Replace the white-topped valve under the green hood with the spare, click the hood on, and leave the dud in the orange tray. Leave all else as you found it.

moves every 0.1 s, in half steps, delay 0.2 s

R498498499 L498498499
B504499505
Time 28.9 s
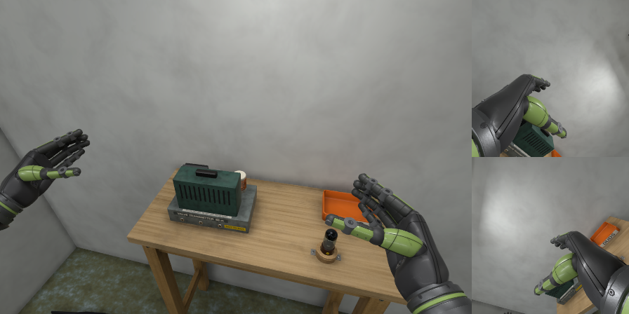C536 R545572313427483567566508574096t515488623i521606624m504606625r487607622l472604602e534633217 L420575351593483531534515407096t515512623i521394624m504394625r487393622l472396602e362652279

B515497518
B529495535
R506504509 B541493549
B548492558
B551492560
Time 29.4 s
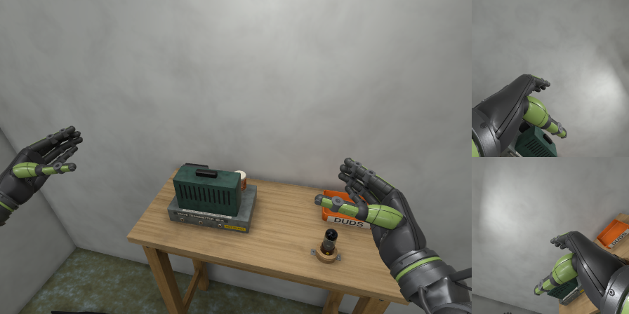C536 R543571326423483561561507579096t515488623i521606624m504606625r487607622l472604602e538633227 L415574356591483538541516410096t515512623i521394624m504394625r487393622l472396602e364652280

L498498496 B549493558
B541494550
B529495537
B516497520
hold
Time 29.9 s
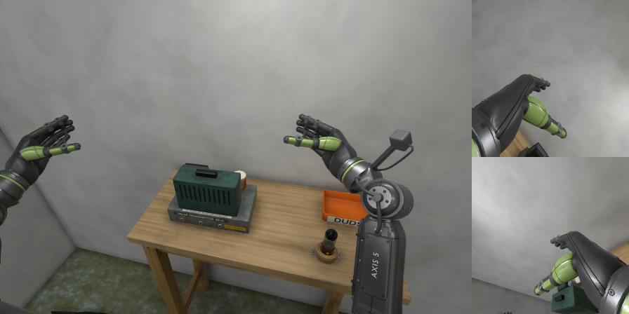C536 R535573371412483544543508590096t515488623i521606624m504606625r487607622l472604602e549633272 L404575374581484556558515420096t515512623i521394624m504394625r487393622l472396602e368652286

hold
hold
hold
hold
hold
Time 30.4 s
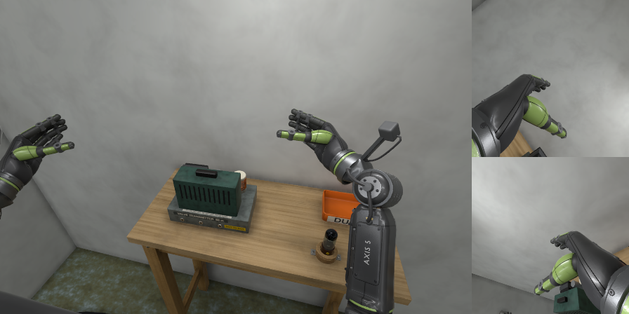C536 R532572373411483542541507591096t515488623i521606624m504606625r487607622l472604602e550634278 L401575373580483558560516422096t515512623i521394624m504394625r487393622l472396602e368652287

hold
hold
hold
hold
hold
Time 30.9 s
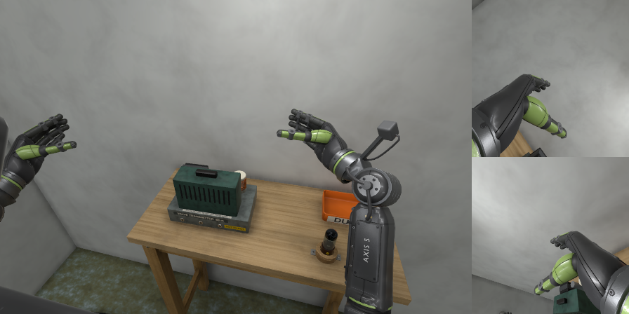C536 R533572374411483542541508591096t515488623i521606624m504606625r487607622l472604602e550633279 L402575374580483558560515421096t515512623i521394624m504394625r487393622l472396602e368652287

Ri501500500r500492501l500499501
Ri502500500m501500500r500462496l502480507
Rm502500500r502438471l505448498
Ri502500500m502500500r502448450l507438471
Rr503476452l505461452
Rr501496474l502488464
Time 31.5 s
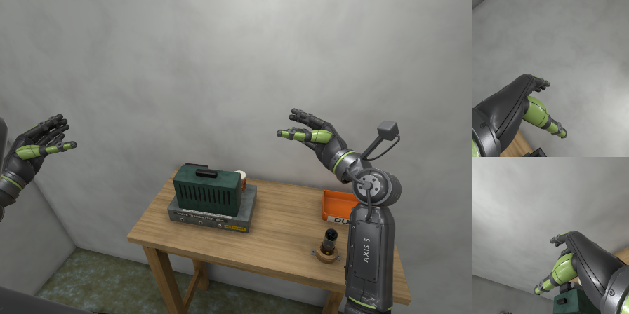C536 R533572374411483542541508591096t515488623i523605624m505606625r488552605l475564606e550633279 L402575374580483558560515421096t515512623i521394624m504394625r487393622l472396602e368652287

Rl500501484
Rr500500498
R498500496499500497500t500511501i500485501m500488500r500500499l500500497 L506500499499502502500t500496501i500505501m500505500r500505500l500503502
R497506493498498492500t500512501 L519504500499506506500
R496514491494496482500t500514501i500488500m500488500 L534508502496512514500t500496501i500506501m500505500r500505500l500503502
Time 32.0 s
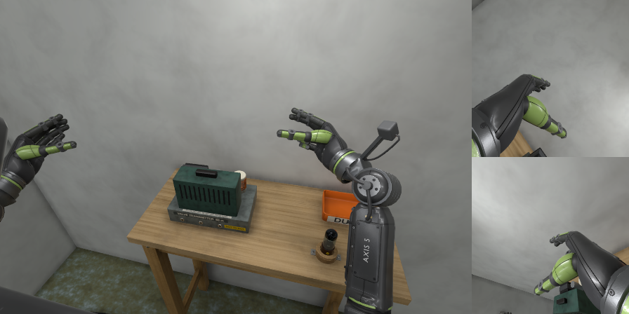C536 R533572374411483542541508591096t515488623i524605625m506606625r490540567l478539561e550633279 L402575374580484558560515421096t515512623i521395624m504394625r487393622l472396602e368652287

R497522486492496474500t500512500i500489500m500488500 L552512504495518520500t500493502m500501500r500504500l500503502
R496528483491496469500t500512500i500489500m500488500 L565516505494524525500t500475503i500512502m500506501
R494532482490494466500t500510500i500495500m500489500 L570518505493526526500t500491502i500504501m500503501
R493530484491494464500t500504500i500497500m500495500 L570518505493524526500t501479500i500511501m500507500
R493530484491494464500t500503500m500497500 L572518505493524526500t500512498i500494499m500499500
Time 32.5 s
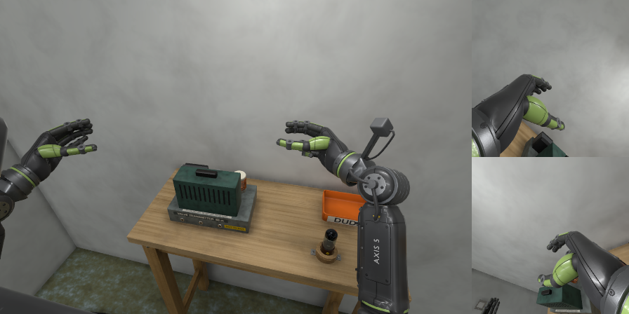C536 R532579371408505539540505592058t515510624i524581626m506584625r490540566l478539560e555630276 L415580375590500544543521412074t515494627i521407627m504402626r488401622l472402606e362648292

R492532483489494465500t501513498i499492499m500494498r500500499l501501499 L574520506492526528500t500496500i500502500m500503500
R490530482489496465500t500502500i500499500m500499500r500500499l501500500 L573518507492526528500t499516497i500492498m500497499
R490530482491496464500r499500500e518480494 L573518507493524526500
R492530483490494466500r500500501e514482497 L572518505493524526500t500511498
R492530483490494466500 L574518506492526528500m500499500
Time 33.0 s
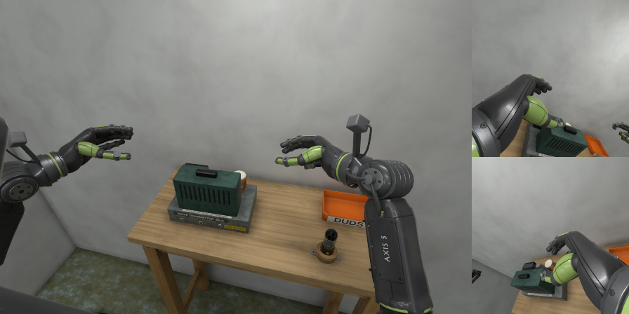C536 R530589367414539533536502593044t515518624i524577625m506578625r490540566l479539559e562624272 L436586376594526522516522404078t515497626i521405626m504404625r488401622l472402606e355638307

R491530485490494466500t500499500 L576518507492526528500
R492526486492496471500 L577518505493524526500
R495516490495496481500 L577518505493524526500
R495508492497498489500 L577518505493526526500
R498502496 L576518507493524526500
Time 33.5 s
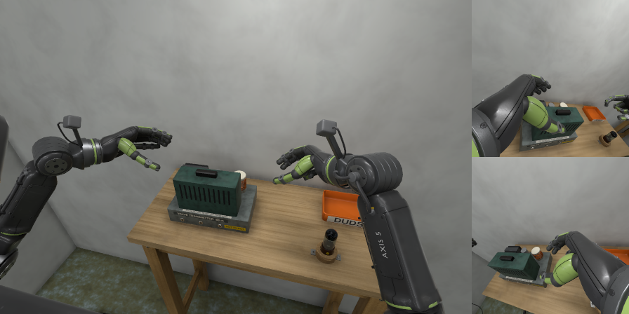C536 R528599363428564525532500595050t515515624i524579626m506579625r490540566l479539560e566619271 L456593377587550497488516402088t515505624i521402625m504402625r488401622l472402606e362628325

L574518506493524526500
L572518505494522525500
L561516504496520521500
L541510502498514515500
L522504499498506508500
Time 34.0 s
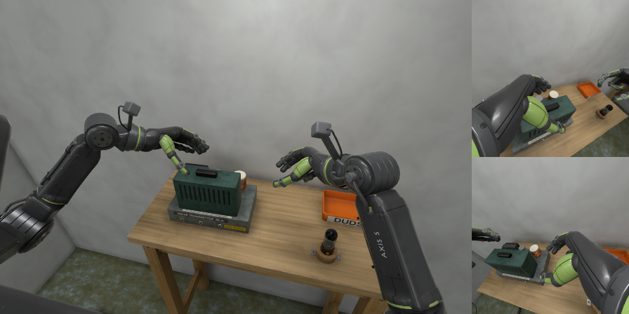C536 R528600363429567524532500595050t515515624i524579626m506579625r490540566l479539560e567618271 L476600378569568475463503407088t515505624i521402625m504402625r488401622l472402606e378617340

L506500499498502503500
L498498499
hold
hold
hold
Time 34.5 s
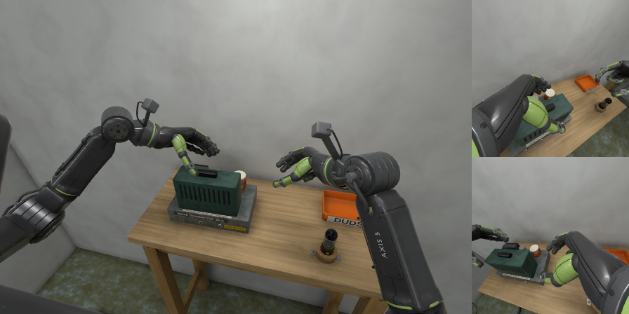C536 R528599363429567524532500595050t515515624i524579626m506579625r490540566l479539560e567618271 L480601378563572471458499409088t515505624i521402625m504402625r488401622l472402606e385614343

hold
R495496497 L495496497
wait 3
L496514502
L495532509
L494544513
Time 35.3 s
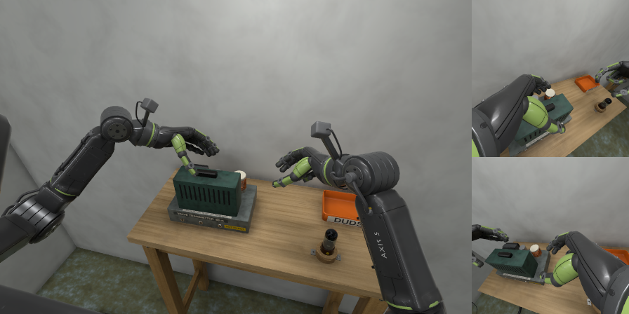C536 R528599362429567524532500595050t515515624i524579626m506579625r490540566l479539560e567618271 L480601378563572471458499409088t515505624i521402625m504402625r488401622l472402606e385614343

L494548513
L495546509
L496542502
L498536499
L497530498
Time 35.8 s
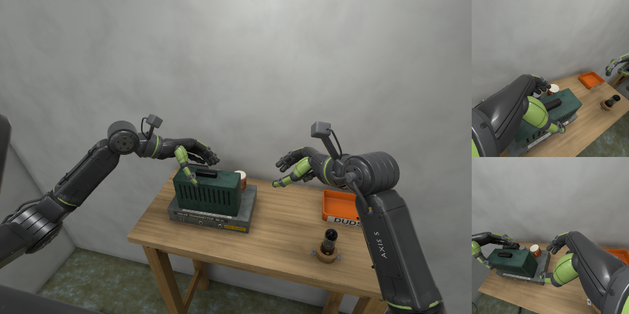C536 R528599362429567524532500595050t515515624i524579626m506579625r490540566l479539560e567618271 L479613381563572471458499409088t515505624i521402625m504402625r488401622l472402606e383619340

L498516499
hold
hold
Lt500494500i500507500m500506500r500506500l500505502
Lt500488500i500513500m500512500r500512500l500511503
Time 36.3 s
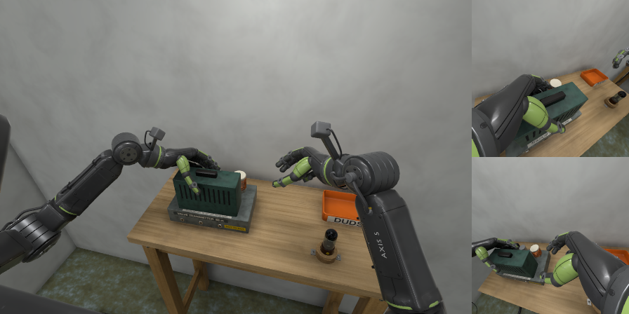C536 R528599362429567524532500595050t515515624i524579626m506579625r490540566l479539560e567618271 L479619381563572471458499409088t515505624i521402625m504402625r488401622l472402606e382622337

Lt500489500i500513500m500512500r500512500l500512503
Lt500490500i500513500m500512500r500512500l500505501
Lt500489500i500499500m500512500r500512500l500495498
Li500506500m500502500r500504500
Lt502463493i499520498m500507498r500504499l499495499
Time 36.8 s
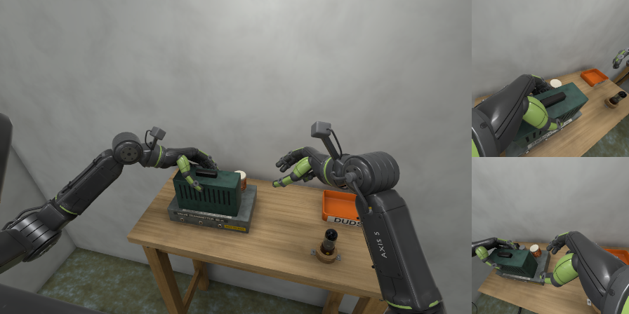C536 R528599363429567524532500595050t515515624i524579626m506579625r490540566l479539560e567618271 L480619381563572471458499409065t515494625i521413625m504415625r488415622l473417611e382622337

Lt505442479i499535494m500515496r500508499l499500500
Lt507437473i499539491m501519495r501510499l499502501
Lt507437471i500542490m501523495l500503501
L497498498500500500500i500542489
Lt506437470
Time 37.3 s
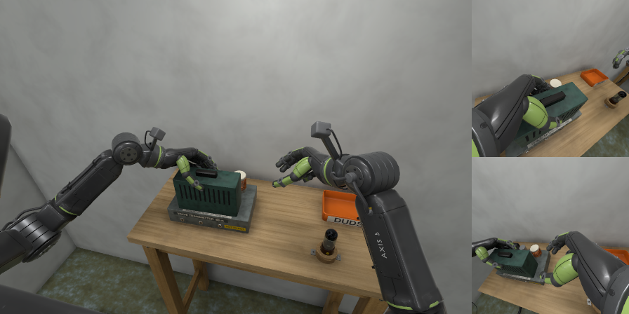C536 R528599362429567524532500595050t515515624i524579626m506579625r490540566l479539560e567618271 L479619381563572471458500409060t516489625i520413625m504415625r487418622l472414610e382623337

hold
L498494496
L498484496
L498470496
L498456496
L496442495t507436469i499541490l500498500
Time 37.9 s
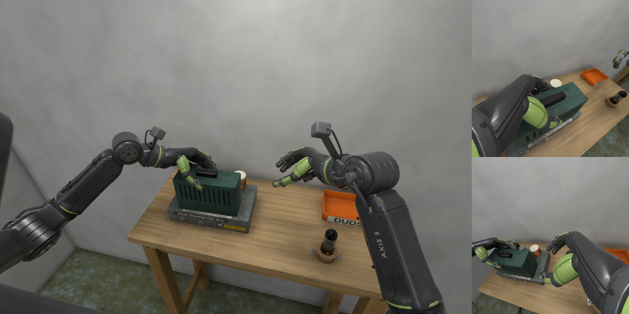C536 R528600363429567524532500595050t515515624i524579626m506579625r490540566l479539560e567618271 L479619381562572471459499409060t515490625i521414625m504415625r488418622l473415610e382622338

L497436498
L498420499
L498404499
L494398499
L472408499500496500500
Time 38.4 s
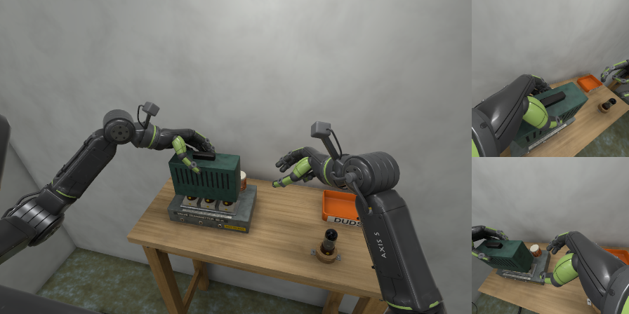C536 R528599362429567524532500595050t515515624i524579626m506579625r490540566l479539560e567618271 L479602381563572471459500409060t516490625i520414625m504416625r487418622l473414610e384615342

L446428500501492498500
L418460504501488498500
L399484508500486500500
L392496508500484500500
L393498507500484500500
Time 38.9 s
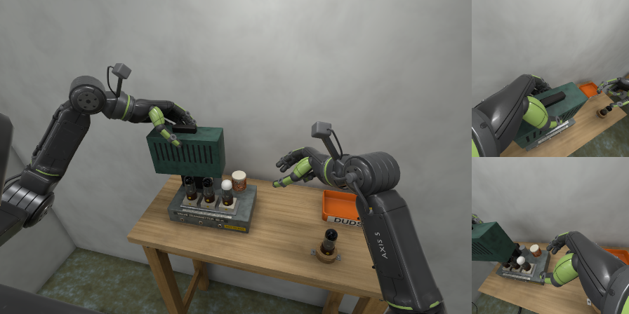C536 R528599362429566524532500595050t515515624i524579626m506579625r490540566l479539560e567618271 L466584382565572476465500406060t516490625i520414625m504416625r487418622l473414610e381604346

L394498505500484500500
L394496505500484500500
L395496506500484500500
L394496508500484500500
L393498507500482500500
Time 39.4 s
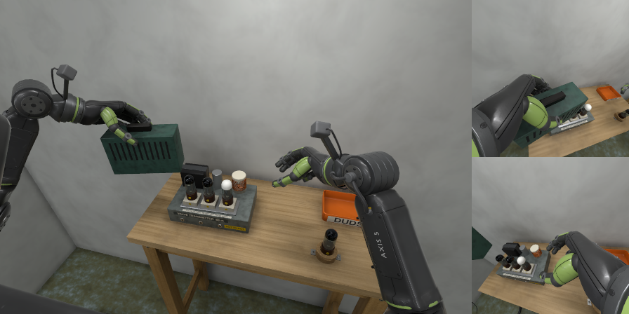C536 R528599362429567524532500595050t515515624i524579626m506579625r490540566l479539560e567618271 L438584385568572486480500402060t516490625i520414625m504416625r487418622l473414610e360606338

L395498506500484500500
L401496505500484500500
L410496506500486500500t505436469l499500500
L430498504500488500500
L455496501500492500500
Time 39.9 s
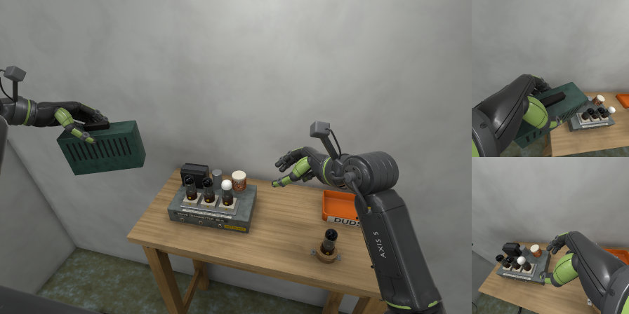C536 R528599362429567524532500595050t515515624i524579626m506579625r490540566l479539560e567618271 L410584388570572497496500400060t516490625i520414625m504416625r487418622l473414610e343606325

R501498498 L479496499
hold
hold
hold
L499496497
hold
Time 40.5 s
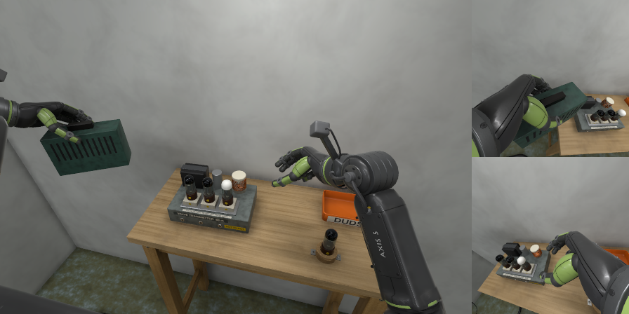C536 R528599363429567524532500595050t515515624i524579626m506579625r490540566l479539560e567618271 L401584389570572501501500400060t516490625i520414625m504416625r487418622l472415611e338605320

R491502499500502500500
R478512505500508500500
R457528513500518500500
R434542520501526503500e465540518
R420548523502530504500e447552529 Lt504436469l500498499
R417548524502532504500e440552533
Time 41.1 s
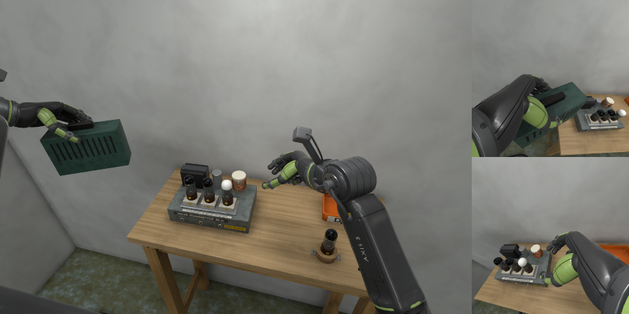C536 R521604365432567530541500591050t515515624i524579626m506579625r490540566l479539560e565620272 L401584389570572501501500400060t516490625i520414625m504416625r487418622l472415610e338605320

R431540521502528501500e442542530
R451528515502520501500e452532525
R472514507502512501500
R490506501
hold
